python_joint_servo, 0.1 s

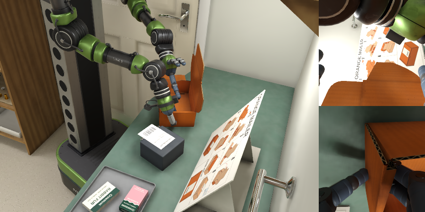R joints -22 4 79 -22 -55 -102, 521 -33 36, 8 38 -92, -76 62 19, 4, tips 0 -11 143, 12 11 146, -12 9 145. L joints -23 -20 103 12 -33 -15, 499 12 195, 86 -51 1, 1 0 -100, 126, tips 0 75 145, 12 -74 147, -12 -75 146. Torso joints 745. Base. Camera 1133 -834 908, -51 59 -62, 75 67 2
right.servo_j([-0.383, 0.063, 1.385, -0.388, -0.968, -1.772])
right.gripper.move(0.004)
right.move_thumb(0.000, -0.011, 0.143)
right.move_index(0.012, 0.011, 0.146)
right.move_middle(-0.012, 0.009, 0.145)
left.servo_j([-0.393, -0.345, 1.799, 0.204, -0.583, -0.268])
left.gripper.move(0.126)
left.move_thumb(0.000, 0.075, 0.145)
left.move_index(0.012, -0.074, 0.147)
left.move_middle(-0.012, -0.075, 0.146)
torso.move(0.745)
base.move(0.000, 0.000, 0.000)

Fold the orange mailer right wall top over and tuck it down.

right.servo_j([-0.373, 0.080, 1.362, -0.368, -0.939, -1.820])
right.gripper.move(0.000)
right.move_thumb(0.000, -0.003, 0.140)
right.move_index(0.012, -0.001, 0.141)
right.move_middle(-0.012, -0.005, 0.138)
left.servo_j([-0.421, -0.344, 1.814, 0.100, -0.601, -0.135])
left.move_thumb(0.000, 0.076, 0.145)
left.move_middle(-0.012, -0.074, 0.146)
